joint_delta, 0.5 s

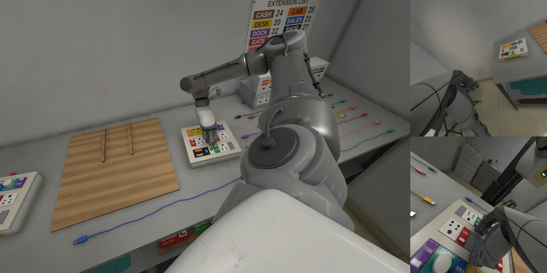R joints 53 86 -76 97 122 -85 -129, 421 -515 68, 0 0 -100, -80 59 0, 47, tips 13 18 134, 25 82 135, 7 82 135, -11 43 72. L joints 35 138 -59 133 103 -19 18, 405 563 310, 0 0 -100, -100 0 0, 104, tips 9 10 133, 25 -112 135, 6 -113 135, -11 -113 131. Torso joints 783. Base. Head -52 46. Camera 101 -63 643, 42 -55 -72, -79 -61 0

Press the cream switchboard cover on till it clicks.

R484479496477490512486501t500501501i500501501m500502501r500500500 L495498510500492495512500 T498 B500500500 E501500
